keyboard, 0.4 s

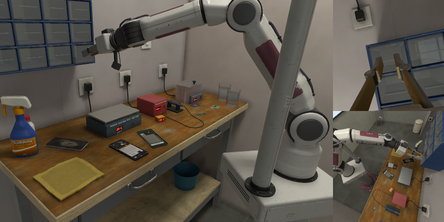R -302 158 998, -73 35 59, -63 0 -78, 27. Camera 1354, 2 37 93, 100 -5 0

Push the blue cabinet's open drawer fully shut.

> a4 w3
